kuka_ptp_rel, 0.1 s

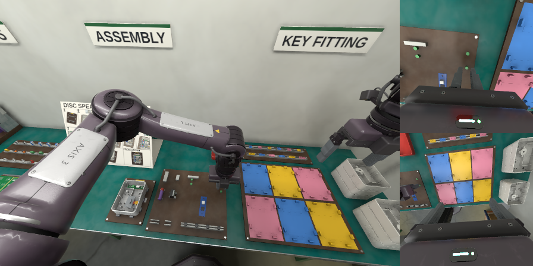R joints -11 132 17 114 -72 38 130, 413 -357 305, 0 0 -100, 0 -100 0, 110. L joints 93 1 -113 87 -67 3 -3, 425 -51 45, 0 -1 -100, 1 -100 1, 18. Torso joints 737. Base. Camera 136 6 644, 70 8 -71, 11 -99 0

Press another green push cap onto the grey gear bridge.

L: PTP_REL {A1 -0.75, A2 -0.28, A3 -0.57, A4 -0.74, A5 0.61, A6 -0.41, A7 -0.38}
